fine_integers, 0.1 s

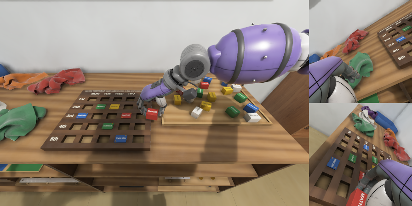R 465 -55 892, 1 -1 -100, 38 93 -1, 37, tips 15 21 124, 24 73 125, 7 73 125, -10 42 56. L 300 474 993, 0 0 -100, -100 0 0, 96, tips 15 12 123, 21 -106 124, 4 -106 125, -13 -107 122. Base. Head -10 44. Camera 195 -14 1207, 70 -13 -70, -18 -98 0
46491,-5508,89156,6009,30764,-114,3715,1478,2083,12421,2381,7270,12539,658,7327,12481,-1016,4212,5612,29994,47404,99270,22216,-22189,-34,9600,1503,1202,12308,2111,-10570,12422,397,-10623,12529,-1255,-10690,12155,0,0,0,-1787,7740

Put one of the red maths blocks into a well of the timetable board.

45811,-1190,87675,3689,31163,-56,2218,1593,3467,12127,2288,6424,12365,634,6672,12319,-1014,4215,5605,29974,47383,99288,22213,-22191,-17,9600,1502,1198,12309,2111,-10565,12424,397,-10619,12530,-1256,-10691,12154,-7,-13,-1,-1784,7740
